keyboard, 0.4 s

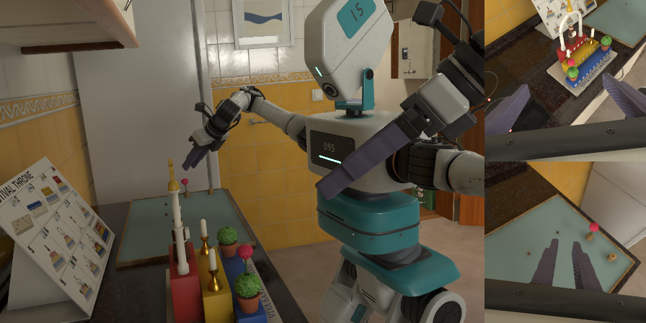R -199 288 1291, -58 69 43, 61 1 80, 25. L 125 139 510, -67 64 37, 48 0 88, 128. Base. Camera 450, -2 22 98, 100 8 0

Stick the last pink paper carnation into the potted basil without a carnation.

R> a23 f25 w86 e13 l1
